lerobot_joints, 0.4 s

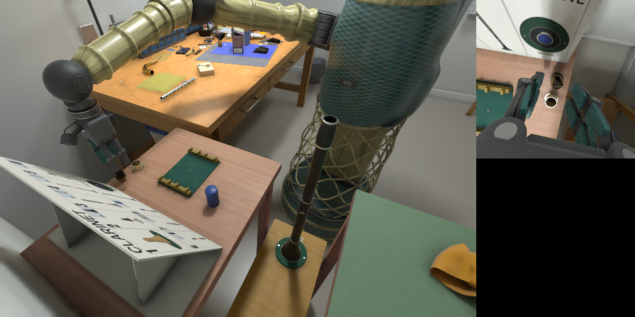R joints 108 26 57 55 118 81 11, 988 -279 937, 0 0 -100, 18 -98 0, 50. Torso joints 548. Base. Camera 1033 312 1369, -47 -54 -69, -73 68 -4
{"j1.pos": 108.4, "j2.pos": 26.0, "j3.pos": 57.2, "j4.pos": 54.6, "j5.pos": 117.5, "j6.pos": 80.7, "j7.pos": 11.0, "grip.pos": 45, "t1.pos": 547.5, "forward.pos": 0.0, "left.pos": 0.0, "turn_left.pos": 0.0}

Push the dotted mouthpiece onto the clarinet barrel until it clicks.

{"j1.pos": 106.5, "j2.pos": 26.3, "j3.pos": 56.9, "j4.pos": 55.3, "j5.pos": 116.8, "j6.pos": 78.3, "j7.pos": 11.4, "grip.pos": 45, "t1.pos": 547.6, "forward.pos": 0.0, "left.pos": 0.0, "turn_left.pos": 0.0}
